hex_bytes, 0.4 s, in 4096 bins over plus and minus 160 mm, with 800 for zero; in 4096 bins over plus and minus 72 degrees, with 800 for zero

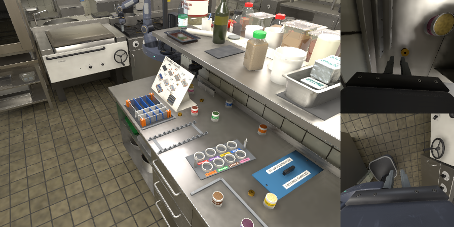R -534 756 2628, 0 100 -1, -38 0 92, 18. L 209 927 1813, 0 100 0, -87 0 -50, 18. Base. Camera 1009, 0 59 81, 100 0 0

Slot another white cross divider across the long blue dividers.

7FF7FB7FE800800800D61B797277D1800800800D65800800800
